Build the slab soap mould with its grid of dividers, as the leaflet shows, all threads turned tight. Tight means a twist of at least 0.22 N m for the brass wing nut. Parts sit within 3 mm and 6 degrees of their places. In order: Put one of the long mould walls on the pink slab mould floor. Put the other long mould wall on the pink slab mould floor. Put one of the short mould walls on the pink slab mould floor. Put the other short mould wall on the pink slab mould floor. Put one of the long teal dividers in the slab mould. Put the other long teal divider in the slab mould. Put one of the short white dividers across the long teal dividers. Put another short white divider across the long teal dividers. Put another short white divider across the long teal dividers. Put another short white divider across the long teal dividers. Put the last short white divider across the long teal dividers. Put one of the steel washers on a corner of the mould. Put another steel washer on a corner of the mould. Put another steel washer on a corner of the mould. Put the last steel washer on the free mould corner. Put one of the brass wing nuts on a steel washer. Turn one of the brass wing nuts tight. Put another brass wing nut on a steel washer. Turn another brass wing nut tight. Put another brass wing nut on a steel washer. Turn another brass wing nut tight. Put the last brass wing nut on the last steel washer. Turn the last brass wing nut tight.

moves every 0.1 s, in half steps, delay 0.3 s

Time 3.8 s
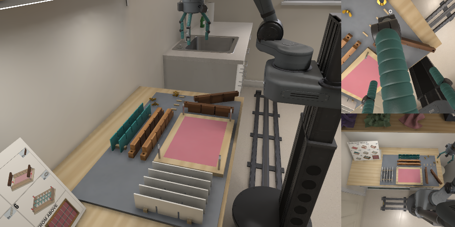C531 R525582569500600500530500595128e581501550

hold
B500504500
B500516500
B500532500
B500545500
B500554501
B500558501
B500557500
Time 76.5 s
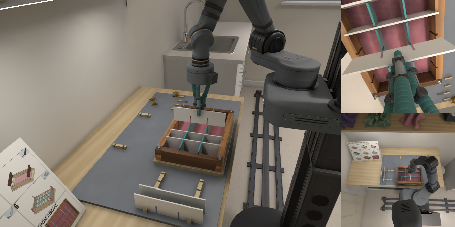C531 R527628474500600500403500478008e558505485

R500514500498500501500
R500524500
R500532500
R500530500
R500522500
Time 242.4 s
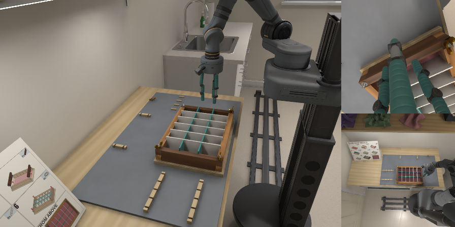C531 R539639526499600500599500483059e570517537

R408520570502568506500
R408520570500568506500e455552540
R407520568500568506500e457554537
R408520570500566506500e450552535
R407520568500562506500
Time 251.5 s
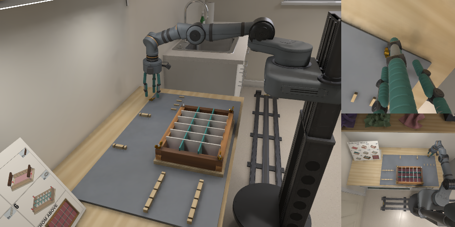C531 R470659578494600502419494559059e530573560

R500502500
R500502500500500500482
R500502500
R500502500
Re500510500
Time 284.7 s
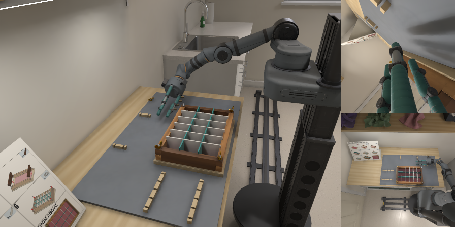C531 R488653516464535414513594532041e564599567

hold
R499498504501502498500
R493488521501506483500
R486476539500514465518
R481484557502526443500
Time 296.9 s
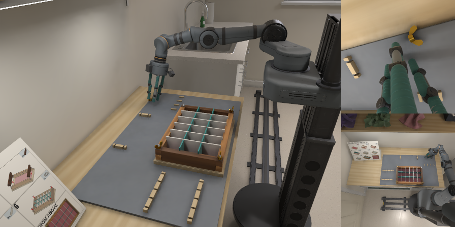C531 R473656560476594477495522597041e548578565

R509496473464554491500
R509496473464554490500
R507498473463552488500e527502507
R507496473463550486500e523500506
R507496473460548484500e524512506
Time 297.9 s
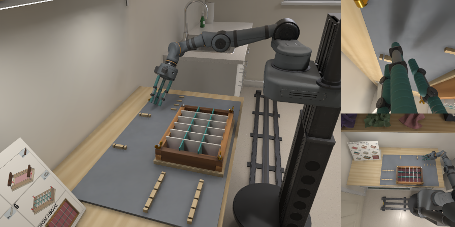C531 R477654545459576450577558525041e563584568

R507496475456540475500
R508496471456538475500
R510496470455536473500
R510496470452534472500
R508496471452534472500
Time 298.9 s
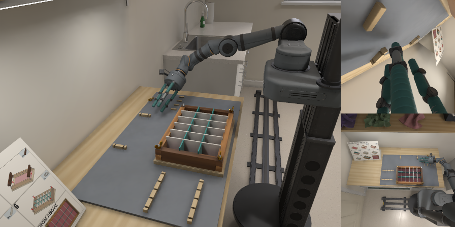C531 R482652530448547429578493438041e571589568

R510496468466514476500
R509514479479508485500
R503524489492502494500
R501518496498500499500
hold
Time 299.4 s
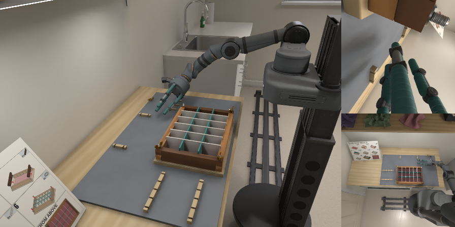C531 R485652521445535424561454435041e573593565

hold
hold
R493488525506502492500
R483478551515504481518
R474484582527510463500
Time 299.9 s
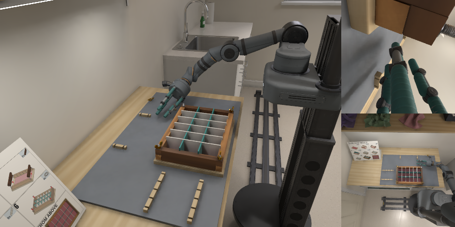C531 R485654521445534424560453436041e572594565

R468502601539516447500
R466510616551524438500e423380505
R466510616557530436500
R466506614558532440500e398418471
R469506609557532446500
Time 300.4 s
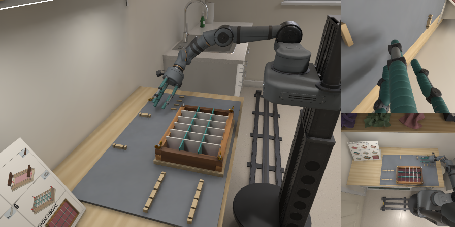C531 R479652543457571444535456417059e560570570

R469502602552530456500
R470498592545524466500
R481502572533518476500
R486502552523512485500
R492502529513506494500
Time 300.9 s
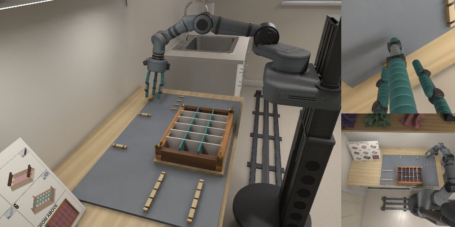C531 R470653570487599491497491400059e534561562

R497502511
R501500504504500499500
hold
hold
hold
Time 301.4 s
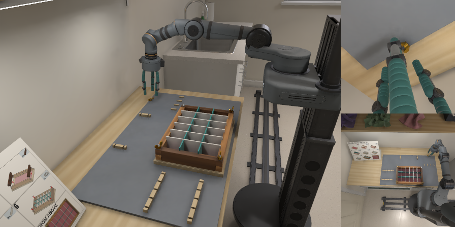C531 R469653578493600502491502400059e528565559

hold
R498522501
R494540500
R494538500500502500500
R496522501
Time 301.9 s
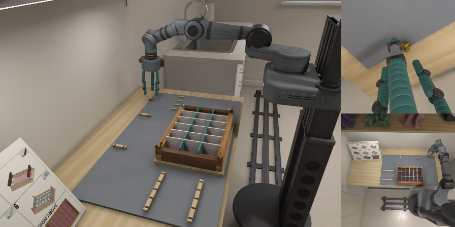C531 R468655578494600503491502400059e528566559

R501510502
R502506501
R500504500
R498502501500500500482
hold
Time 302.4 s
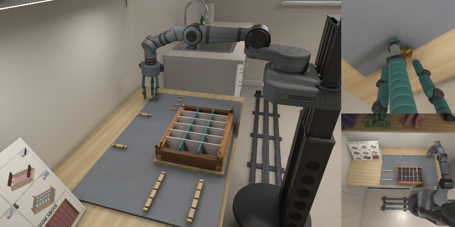C531 R468661578494600503490502401059e527571559

R500502500
hold
hold
hold
hold
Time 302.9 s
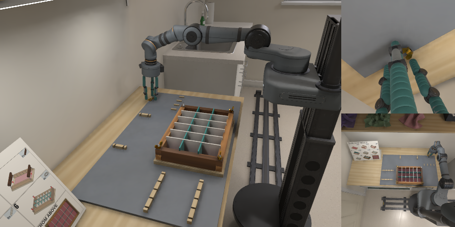C531 R468661578494600503490502401041e527571559

hold
R499500498498498501500
R502486487497488503500
R509474474493478504500
R516476460488462508500
R517488449484450511500
R516494448483442513500
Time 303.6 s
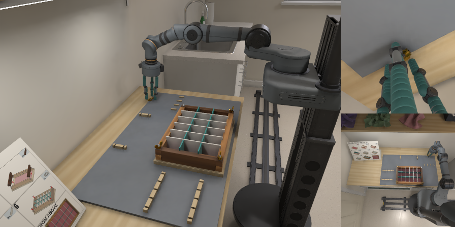C531 R468658575492600500499500400041e529567559

R513496452484442515500
R513496457483442519500
R513496459483444521500
R514496461486444523500
R512496461486446525500
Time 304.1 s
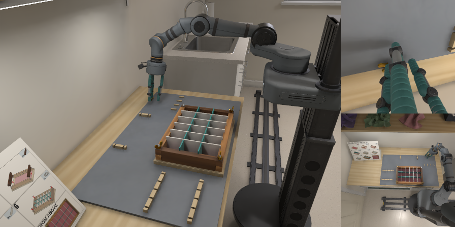C531 R472656562484597480549490413041e537561563

R510496462487446529500
R510496464488446530500
R512496463488448532500e534540517
R511496466489450534500
R513496465490450538500
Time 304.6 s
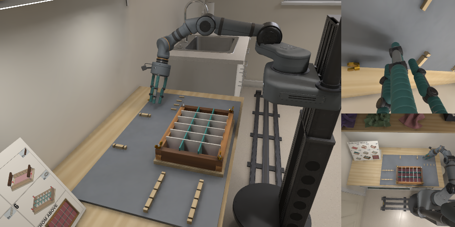C531 R476655551477589460586499450041e544563568

R510496464491452540500
R510496464491454542500
R511496466492456544500
R511494466494456545500
R512494463495458547500
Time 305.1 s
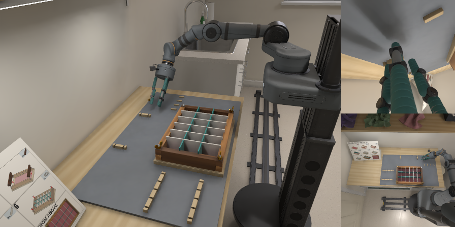C531 R479654542471575441595530491041e551572571

R512496461493462548500
R514496461493464550500
R514494461496466551500
R515494458496468553500
R516494454496470553500
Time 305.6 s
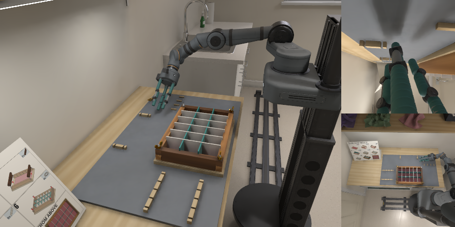C531 R482653532466558426570568521041e557583572

R516494454496474553500
R515496456497478547500
R514500463498484538500e523550485
R509512474498490523500
R505522488
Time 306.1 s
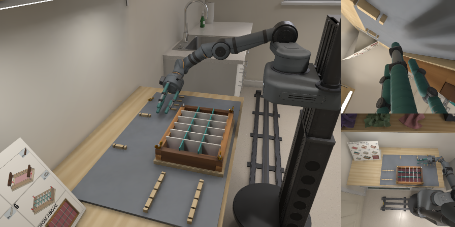C531 R486651520464539415524592532041e563595569

R499516496
R499508498500500500500
hold
hold
R491486526512496507500
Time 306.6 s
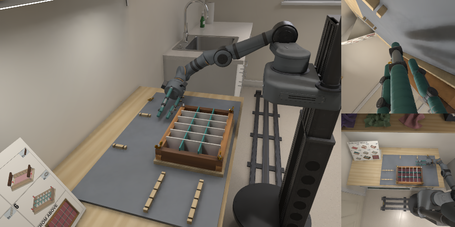C531 R487654516464534413513594532041e565602567

R480476554529492513518
R474484582552482523500
R469500596571470530500
R466506599579462529500
R468508592580456525500
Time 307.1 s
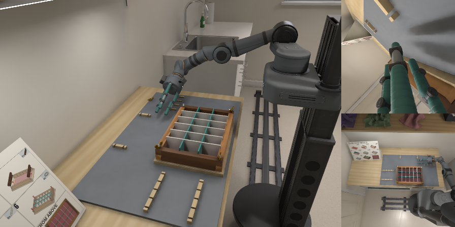C531 R484651526466548419501586551045e563595570

R471506589578450519500
R474506591579444513500
R472506593574440506500
R469504594571438501500
R470504592563444495500
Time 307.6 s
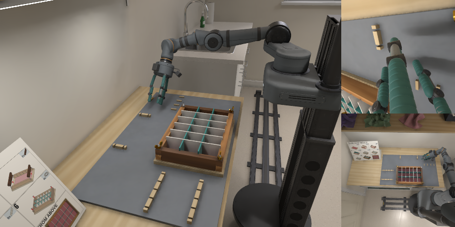C531 R476653551478587457455530584059e549579569

R474502584552452492500
R480500568537466491500
R485500548525478493500
R493502525513488496500
R498502507
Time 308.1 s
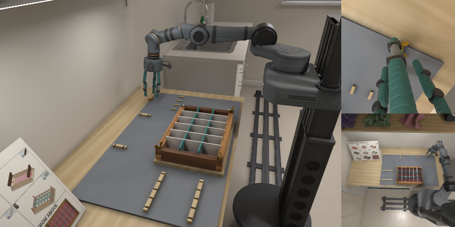C531 R469653574492600497420495559059e532572561

hold
hold
R498522501
R496540501
R496538501
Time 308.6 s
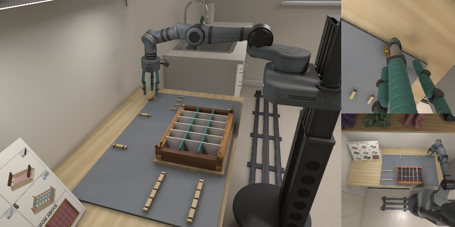C531 R468653577493600503417493555059e529572560

R496522501
R500510500
R500504500
hold
R500502500500498500482
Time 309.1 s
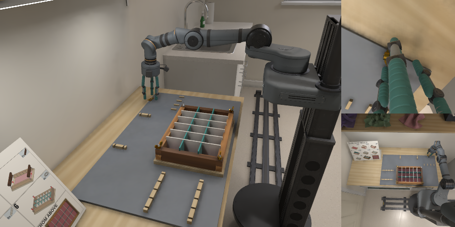C531 R468660578493600503417493555059e528577559

R500502500
R500502500500500500500
hold
hold
R500502500
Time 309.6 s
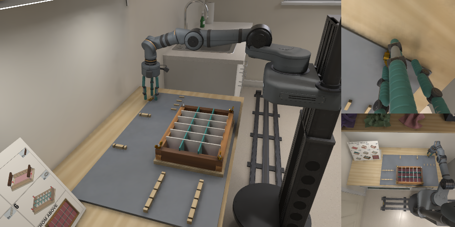C531 R468661578493600503416493554046e528577559

hold
hold
R499500498498502501500
R504486491496512501500e512500505
R507474479493524504500
R512476468486540508500
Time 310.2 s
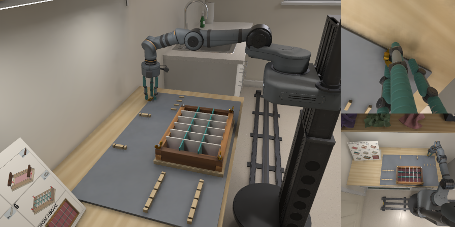C531 R468661577493600502417493555041e528577559

R514486461479552508500
R514496461475558507500e543514513
R510500462473560506500
R510500464472560504500e539510514
R511500466471558502500e537502512
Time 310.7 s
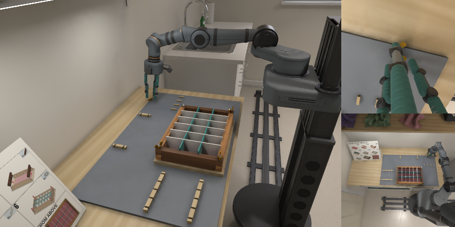C531 R470656569487599493444499583041e538577562

R508494469471558500500
R508494471468558499500
R508498471468556497500
R509498473467556495500e532502510
R509498473465554493500e530500510
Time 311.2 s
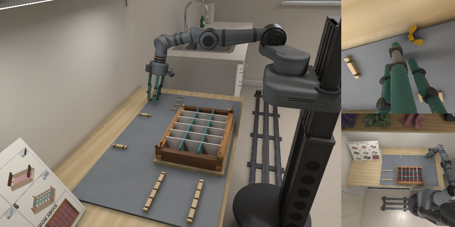C531 R473656560477594477496523597041e548579565

R509498473464554491500
R509500473464554490500
R507498473463552488500
R507494473463550488500
R507496473461548486500
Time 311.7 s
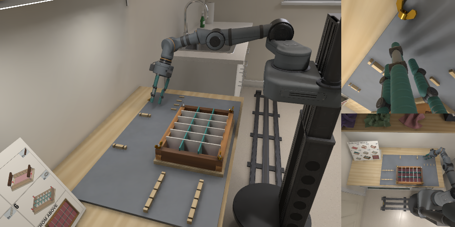C531 R475655553468587463545549575041e556581567

R509498474460548482500
R509496474459546480500
R507496473457544481500
R509496473457544479500
R509496473456542477500
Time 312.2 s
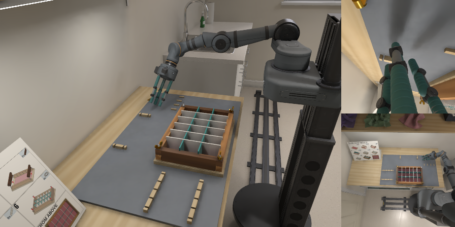C531 R477654545460576450578558525041e563584568

R509496473456540477500
R509496473456538475500
R509496473455536473500
R508494471454534471500e514520498
R510496470452532470500e513520496
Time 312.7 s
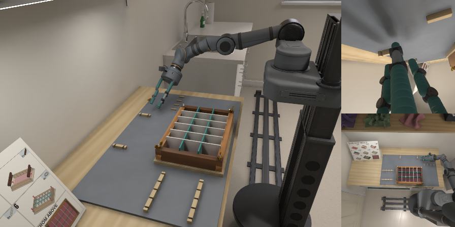C531 R479653538452563438588538471041e568587568

R512496468452530470500
R511494466452528470500
R512494463451526468500
R512496463453524468500
R513496465459520472500
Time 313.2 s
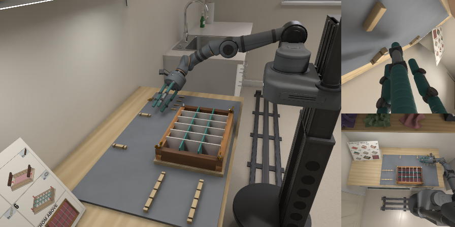C531 R482652530448547429578493438041e572591568

R510498470467514478500
R506512477479508485500
R503522489
R503520497498500499500
R500506500
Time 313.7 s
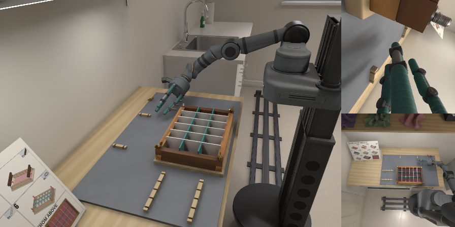C531 R485652521445535424561454435041e573593565

hold
hold
R494488523506502492500
R485476550515504481518
R474484582529510465500e467410522
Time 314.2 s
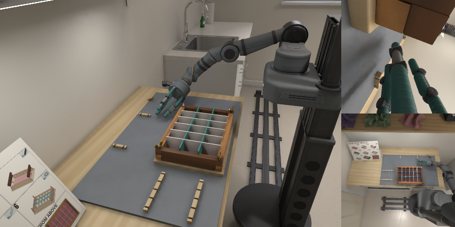C531 R485654521445534423561453436041e572595565

R469502602542516449500
R464510614551522440500
R466512616557526436500
R467506611558530442500e398420471
R469504609558530448500e399458460
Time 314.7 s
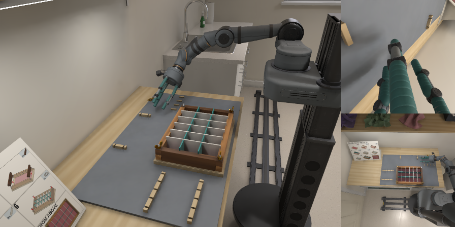C531 R479652543457571444535457417059e560571570

R471500602552526458500e403490459
R470498592545522468500
R479502573535516476500
R483498551523510485500
R494502529512506492500
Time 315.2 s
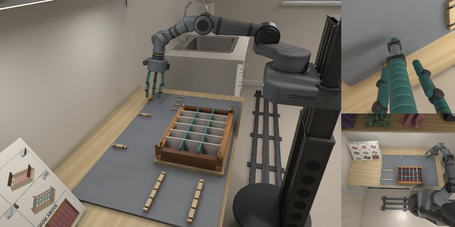C531 R471653570487599492501492400059e535562562

R499502513506502498500
hold
hold
R498522499
R496540499
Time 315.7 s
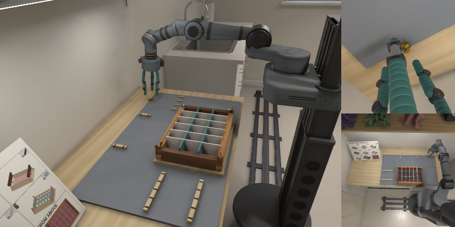C531 R469653578493600502496502400059e529566559

R496538501
R497522503
R498510501
R500506500
hold
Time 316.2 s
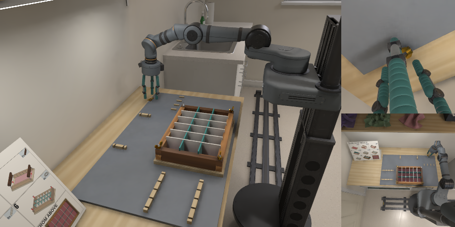C531 R468660578494600502496502400059e527571559

R500502500500500500482
hold
R500502500
hold
hold
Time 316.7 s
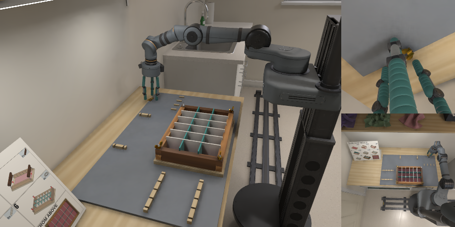C531 R468661578493600503496502400053e527571559

hold
hold
hold
R499498498
R504486484496488501500
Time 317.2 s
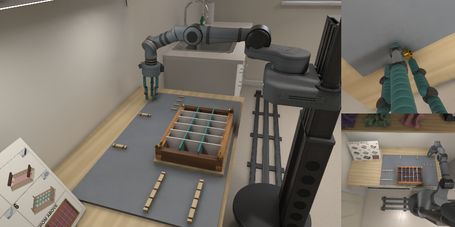C531 R468661578493600502496502400041e527572559

R508474471493476504500
R515476458488460508500
R520486446482446511500
R518494445480438516500e540484522
R515498450480438518500e538498523
R514496454483440521500
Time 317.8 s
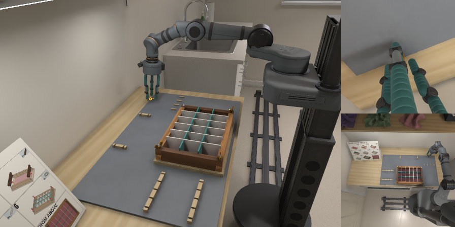C531 R470657570490599494518496402041e533564561

R512496455484440523500
R513496457484442525500
R513496459485442529500
R512496461487444533500
R512496461485444535500
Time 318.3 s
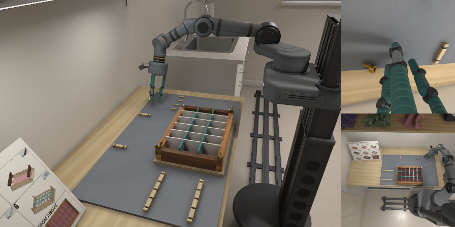C531 R474656557481594472569492429041e541563566

R512496461488446537500
R512496461488448539500
R512494461489450543500
R512494463492452544500
R512496463492454546500
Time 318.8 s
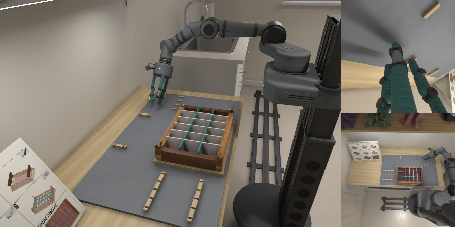C531 R477655547474583450595513473041e549569570

R510496462493454548500
R512494461493456550500
R513494459494460552500
R515494458494462554500
R514494454495464555500
